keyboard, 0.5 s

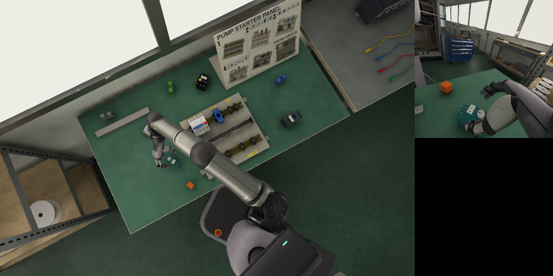R -166 1109 90, 48 82 -32, -55 0 -83, 58, tips 13 4 104, 20 74 105, 5 74 105, -8 34 56. Base. Camera 1204, 0 99 16, 100 0 0

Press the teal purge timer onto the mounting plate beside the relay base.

> d1 f23 s1 x17 thumb 0 2 0 index 0 -3 0 middle 0 -4 0 ring -1 0 0
